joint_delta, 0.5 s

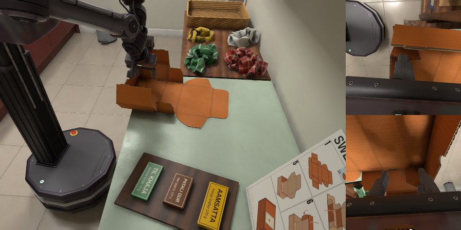R joints 105 21 -126 95 -31 17 80, 499 28 83, 1 47 -88, -100 1 -1, 60. L joints 104 27 -116 103 -68 7 74, 457 103 83, 0 0 -100, 100 0 0, 0. Torso joints 734. Base. Camera 753 -792 641, -12 72 -68, 98 18 1

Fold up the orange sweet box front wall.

R491514504610504407543480 L495499497497504497498501 B500500500
